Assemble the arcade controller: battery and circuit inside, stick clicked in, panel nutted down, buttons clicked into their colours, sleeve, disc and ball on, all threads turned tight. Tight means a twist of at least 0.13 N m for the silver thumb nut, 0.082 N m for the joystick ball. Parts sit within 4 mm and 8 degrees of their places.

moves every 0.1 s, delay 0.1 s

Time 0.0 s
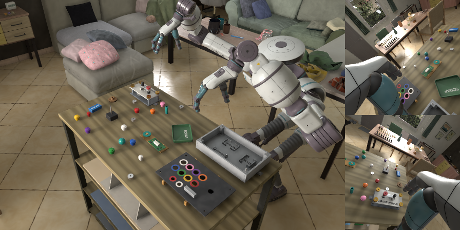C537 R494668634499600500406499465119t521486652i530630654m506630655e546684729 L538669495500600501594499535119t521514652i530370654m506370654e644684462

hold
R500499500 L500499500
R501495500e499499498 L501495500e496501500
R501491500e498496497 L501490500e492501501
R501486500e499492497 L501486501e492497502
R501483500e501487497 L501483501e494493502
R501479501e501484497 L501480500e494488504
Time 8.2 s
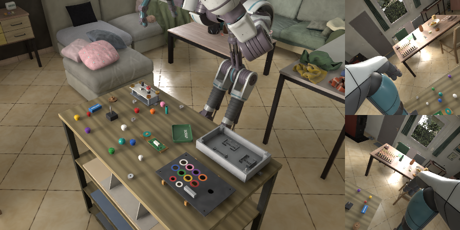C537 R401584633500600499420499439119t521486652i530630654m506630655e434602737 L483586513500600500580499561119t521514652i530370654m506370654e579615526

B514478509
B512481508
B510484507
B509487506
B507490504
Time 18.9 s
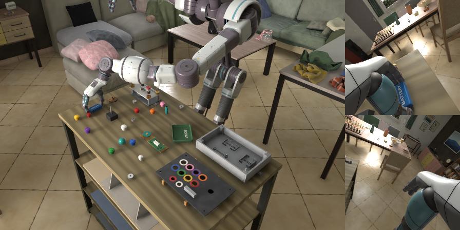C537 R424636715500600500403500477119t521486652i530630654m506630655e467630825 L389736587499600500567501574067t521486653i530398654m506398654e518675570

Lt500501500i500501500m499500500
Lt501489500i500506500m500502500
Lt501478498i500513499m500506499
L500495500t502469495i500518497m501510498
L500485500500501500500i500519497
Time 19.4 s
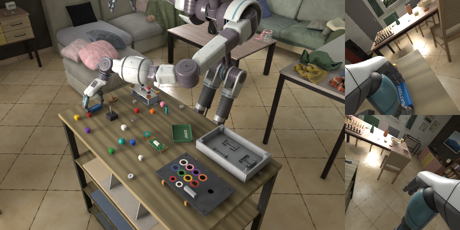C537 R424636715500600500403500477119t521486652i530630654m506630655e467630825 L389736587500600500567500574063t521483653i530401655m506400655e518674570

L504470498500503500500t502470495i500521497m500512498
L510457496500506500500e510480481
L521453492500508500500t502470494e520479472
L532457487500510500500e531481465
L543467482500511499500e542488460
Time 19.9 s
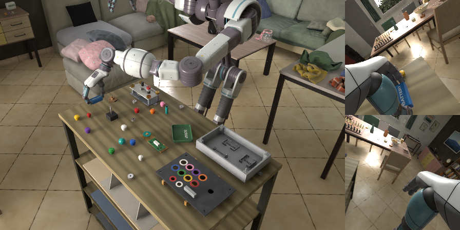C537 R424636715500600500403500477119t521486652i530630654m506630655e467630825 L396717584499600499575501566062t521483653i530401655m506400655e525666559

L550475478500512499500e550492459
L554483477501513499500e556495461
L556490477501513499500e560496464
L557495477501513499500e562497468
L557499477501514499500e564498472
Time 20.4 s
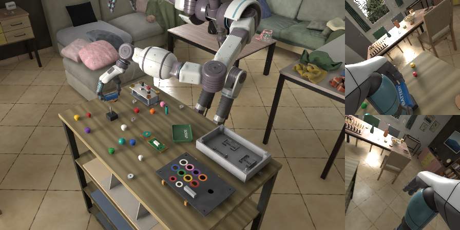C537 R424636715500600500403500477119t521486652i530630654m506630655e467630825 L422709573499600499587501549062t521483653i530401655m506400655e552664540

L556500476501514499500e565496475
L557502476501514499500e566495479
L557503476500514499500e567495483
L557501476500515499500e567492486
L557502477501516499500e566490490
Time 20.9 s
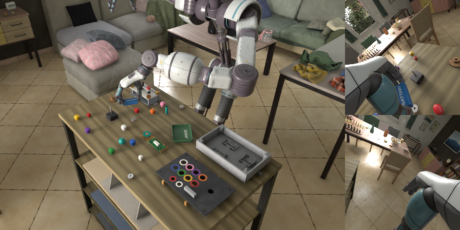C537 R424636715500600500403500477119t521486652i530630654m506630655e467630825 L450708560499600498597502526062t521483653i530401655m506400655e585661529

L557503477501516499500e566489493
L556501476501515499500e565487497
L557502476501515499500e563487501
L557501476501515499500e561486504
L557502476501516500500e559486507
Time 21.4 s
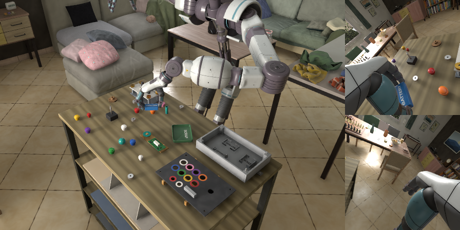C537 R424636715500600500403500477119t521486652i530630654m506630655e467630825 L477709548499600499600501500062t521483653i530401655m506400655e617655528

L556502477501516499500e555485508
L556502476501515499500
L556502476501515499500
L557501476501515499500
L557501476500515499500
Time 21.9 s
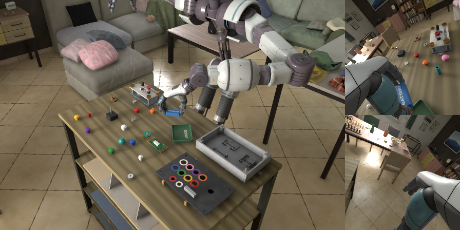C537 R424636715500600500403500477119t521486652i530630654m506630655e467631825 L505710536499600499596501473062t521483653i530401655m506400655e643648533

L557501476500515499500
L556502476500515499500
L556502476501514499500
L556503476501514499500
L557503476501513499500
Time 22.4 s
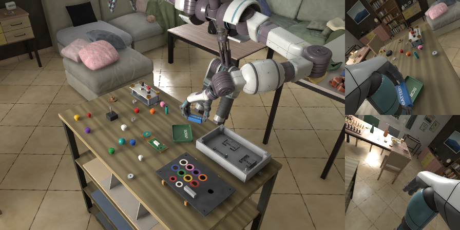C537 R424636715500600500403500477119t521486652i530630654m506630655e467631825 L533710524499600499587501450062t521483653i530401655m506400655e660642540

L556505476500513499500
L556508476500513499500
L555513476500513499500
L554519477500512499500
L547528479500511499500
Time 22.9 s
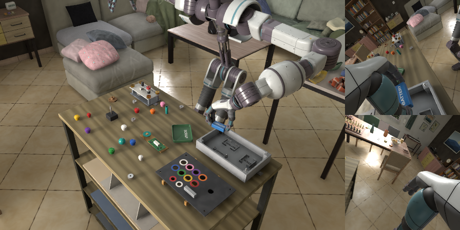C537 R424636715500600500403500477119t521486652i530630654m506630655e467631825 L560715512498600499574501432062t521483653i530401655m506400655e671636546

L538537483500509499500
L524538489500507499500
L512533494500505498500
L503522498
L500510500
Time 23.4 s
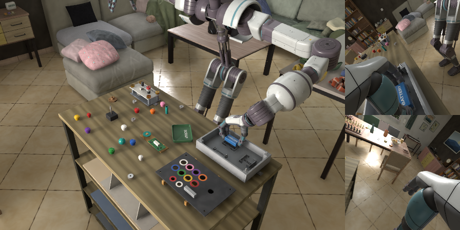C537 R424636715500600500403500477119t521486652i530630654m506630655e467631825 L571731507499600500566500424062t521483653i530401655m506400655e669639545

L500502500
hold
hold
L498499499
L495497498500499501500
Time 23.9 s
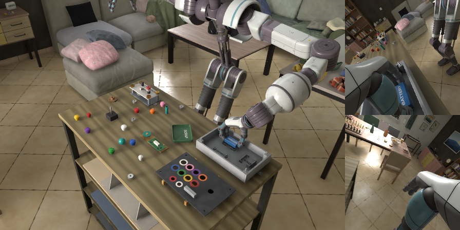C537 R424636715500600500403500477119t521486652i530630654m506630655e467631825 L571731507500600500566500425062t521483653i530401655m506400655e669639545

hold
hold
hold
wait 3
L500501500501501500500
L500502500
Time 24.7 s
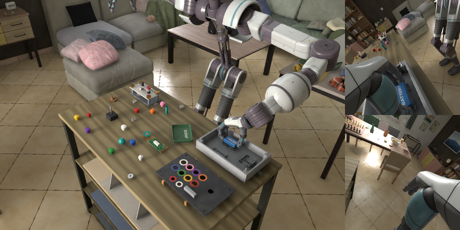C537 R424636715500600500403500477119t521486652i530630654m506630655e467631825 L570730506499600500566500425062t521483653i530401655m506400655e669639545

L500504500
L500506499
L500506500
L500505500
L500503500
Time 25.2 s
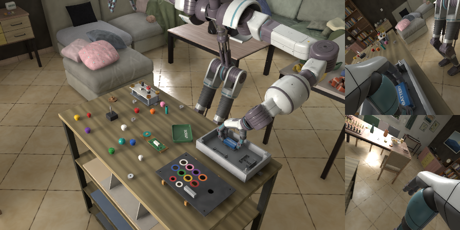C537 R424636715500600500403500477119t521486652i530630654m506630655e467630825 L570733506499600501566501425062t521483653i530401655m506400655e668640544

hold
L500500500
hold
hold
hold
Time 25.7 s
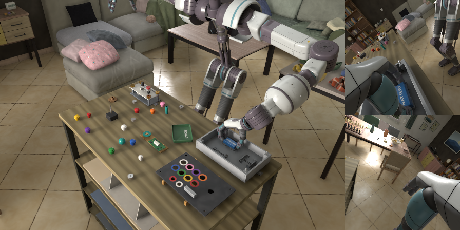C537 R424636715500600500403500477119t521486652i530630654m506630655e467631825 L570733506499600500566501425062t521483653i530401655m506401654e668640545

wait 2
Lt501481498i499512499m501507499
Lt500497500i500502500m500501500
Lt500501500i500499500m500499500
hold
Lt500500499i500499500m500499500
Lt500501500i500499500m500499500
Lt500503500i500496500m500496500
Lt500506500i500493500m500493500
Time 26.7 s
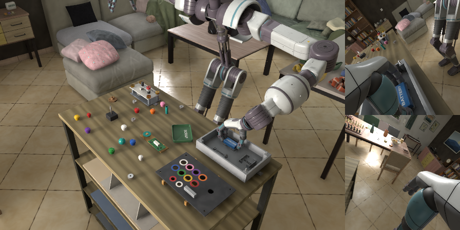C537 R424636715500600500403500477119t521486652i530630654m506630655e467631825 L570733506499600500566501425068t521487653i530399655m506398655e668640544

Lm500495500
Lt500502500i500498500m500498500
L500497500
L500490500m500501500
L500481500
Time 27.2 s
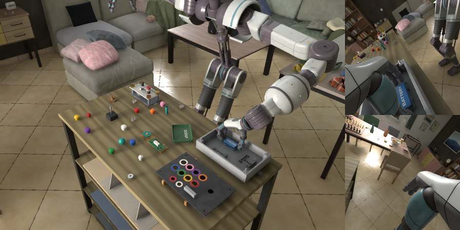C537 R424636715500600500403500477119t521486652i530630654m506630655e467631825 L570732506499600500566501425077t521491653i530393655m506393655e668640545

L500474500
L500473500
L501475500
L501482500
L500490500
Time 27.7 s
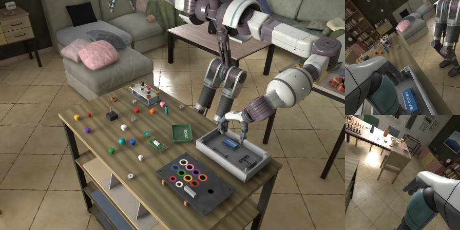C537 R424636715500600500403500477119t521486652i530630654m506630655e467631825 L570721506499600500566501425077t521491653i530393655m506394655e670637546

hold
hold
hold
L500491500
L500481500
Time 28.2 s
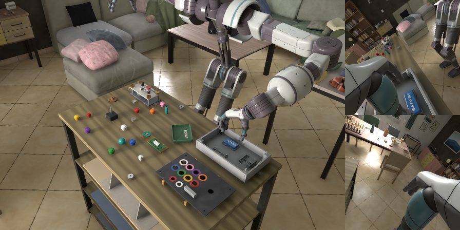C537 R424636715500600500403500477119t521486652i530630654m506630655e467631825 L570718506499600501566501425077t521491653i530393655m506394655e671636546

L500468500
L501462501
L500456500
L500458500
L500466500
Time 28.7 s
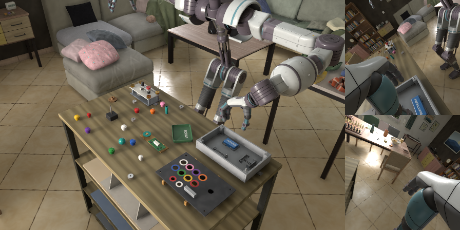C537 R424636715500600500403500477119t521486652i530630654m506630655e467630825 L569699506499600500566501425077t521491653i530393655m506394655e673633548

L500476500
L500488500
hold
L500500500
hold
hold
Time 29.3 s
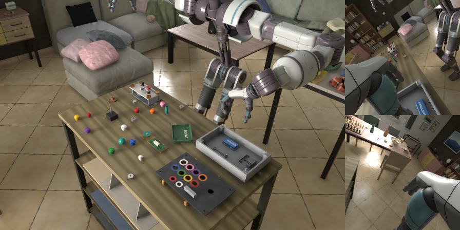C537 R424636715500600500403500477119t521486652i530630654m506630655e467631825 L570692506499600500566501425077t521491653i530393655m506394655e673632548

Li499499500m500501500
Lt500505501i498493501m500515495
Lt500513501i495486501m501537478
Lt500519499i493485499m502545456
Lt501517498i494485497m502534452
Lm502516466
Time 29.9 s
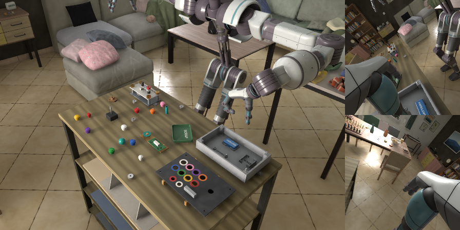C537 R424636715500600500403500477119t521486652i530630654m506630655e467631825 L570692506499600500566501425080t521509653i523376654m508441613e673632548

Lt500505499m501505485
Lm500502492
Lm500500494
hold
L497501499
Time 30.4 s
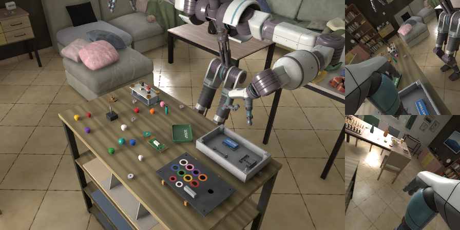C537 R424636715500600500403500477119t521486652i530630654m506630655e467631825 L570692506499600500566501425085t521514652i522370653m508446593e673632548

L492503498
L486505497501500501500
L481507496502500501500
L475509495502500502500
L469510495502500502500e478511485
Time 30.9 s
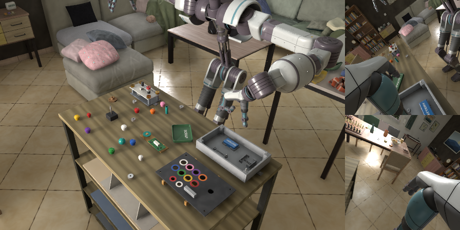C537 R424636715500600500403500477119t521486652i530630654m506630655e467631825 L562695505497600503566504425085t521514652i522370653m508446593e668637544

L463510495503500502500e471511482
L456509495503500502500e467511481
L450510496503500501500e462512480
L449509496502501501500e460510481
L446506497e455507480
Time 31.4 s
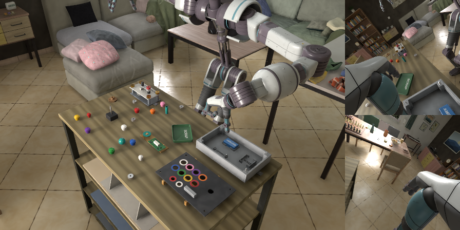C537 R424636715500600500403500477119t521486652i530630654m506630655e467630825 L540700503495600508565509425085t521514652i522370653m508446593e650642535

L444504498501501500500e452504481
L442501500e451500483
L442499501500501500500e450497485
L443496502499501499500e451494487
L446495502498501499500e451492489
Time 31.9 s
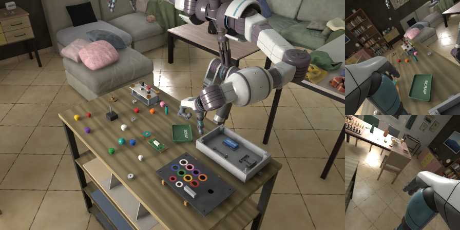C537 R424636715500600500403500477119t521486652i530630654m506630655e467630825 L512700504496599510564510424085t521514652i522370653m508446593e625642527

L448492503497501499500e455489492
L452489503496501499500e457486494
L457491504497501498500e459486496
L462489503497501499500e465486498
L467488503496501499500e469486499
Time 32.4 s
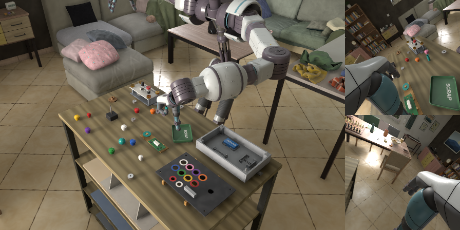C537 R424636715500600500403500477119t521486652i530630654m506630655e467630825 L489696506499600505563504422085t521514652i522370653m508446593e603636525

L473492503e475488500
L479493502497500499500e480490500
L485494501498500500500e486493500
L491496501
hold
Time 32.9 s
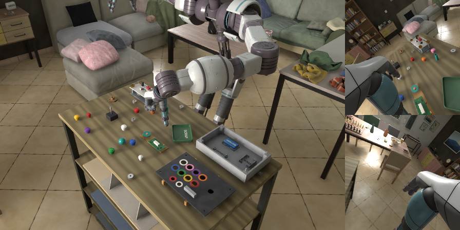C537 R424636715500600500403500477119t521486652i530630654m506630655e466631825 L479692507501600501562500422085t521514652i522370653m508446593e594632525

hold
hold
L500500500
L500501500t500499500i500501500
L499508500t500496501i500504501
L500516500t500492501i500507502
